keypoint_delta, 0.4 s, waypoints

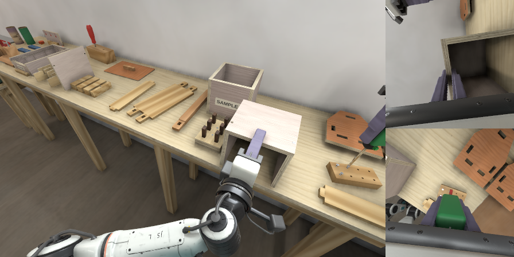R 471 338 330, 0 100 1, 100 0 0, 42. L 173 345 337, 49 0 87, 0 100 0, 12. Base. Head 0 43. Camera 496, 0 68 73, 100 0 0

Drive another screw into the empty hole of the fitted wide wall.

R501506500509500500489500500 L500504501501492500501515500 B500500500 E501500
